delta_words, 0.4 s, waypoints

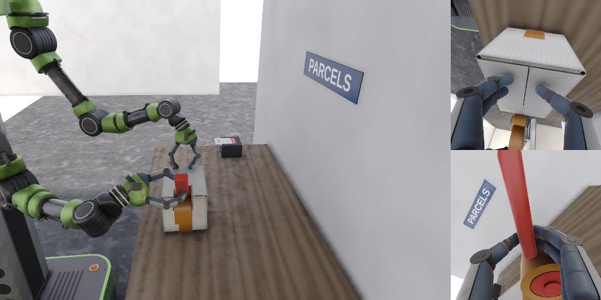R -109 456 704, 98 4 17, 8 72 -68, 16, tips 0 -15 145, 12 17 146, -12 19 146. L -149 578 1052, -4 90 -43, 99 10 13, 39, tips 0 24 142, 12 -28 144, -12 -36 146. Base. Camera 744, 1 43 90, 100 -3 0

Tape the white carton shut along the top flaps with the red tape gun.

R left 12 up 65 away 93 tipnear 31 tipright 4 close 15t500523488i500479492m500474489 L left 2 down 10 away 1 tipleft 1 open 20t500515503i500491502m500500500 B500500500
